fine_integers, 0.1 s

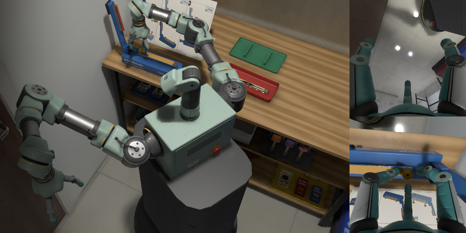R 630 -157 892, 0 0 -100, 100 5 0, 43, tips 0 -29 147, 27 14 146, -25 16 146. L 47 504 1051, 0 0 -100, 0 -100 0, 142, tips 0 82 147, 71 -41 147, -71 -41 147. Camera -587 496 2187, 49 -34 -80, -57 -82 1
63029,-15698,89181,-21639,-22771,59,4333,0,-2937,14678,2706,1359,14647,-2489,1555,14646,4733,50395,105057,31396,2,-36,14210,0,8202,14656,7110,-4104,14652,-7111,-4103,14652

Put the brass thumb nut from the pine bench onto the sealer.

62137,-16353,90862,-19786,-24400,85,4432,0,-2963,14671,2615,1502,14621,-2609,1575,14643,4699,50411,105053,31393,1,-34,14210,0,8202,14656,7111,-4105,14652,-7111,-4103,14652
